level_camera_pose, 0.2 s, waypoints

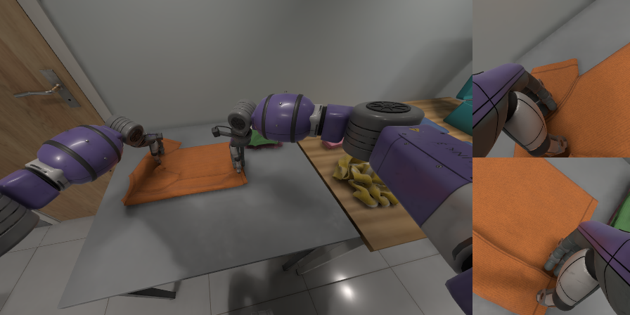R 5 461 379, 9 88 -46, -17 47 86, 29, tips 15 25 125, 21 69 126, 4 69 126, -13 70 122. L -316 474 449, 1 100 -7, 20 -7 -98, 40, tips 15 -20 125, 21 -74 125, 4 -74 125, -13 -75 122. Base. Head -11 47. Camera 1282, 0 73 68, 100 0 0
R501615345509588454483547586029t500500500i500500500m500500500r500500500 L421618362501600493520493402040t500500500i500500500m500500500r500500500 B500500500 E500500

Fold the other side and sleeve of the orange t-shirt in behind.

R501615347509588454483547587030 L421617363501600494520493402040i500501500r500501500 E501500
